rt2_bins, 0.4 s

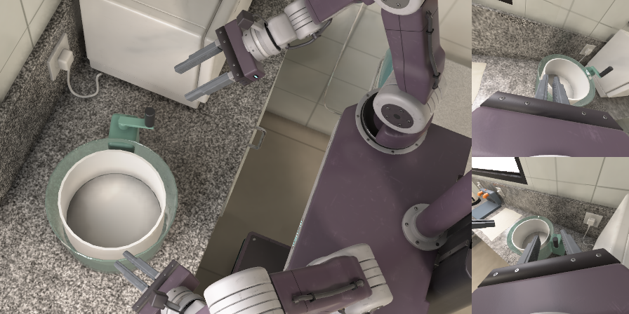R 458 -98 356, 64 53 -55, 67 -74 6, 50. L 433 252 261, 79 -33 -51, -31 -94 12, 13. Camera 278 540 1580, 3 -40 -92, -93 -35 12

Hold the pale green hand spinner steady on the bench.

0 141 139 70 120 153 90 139 156 127 92 140 157 169 225
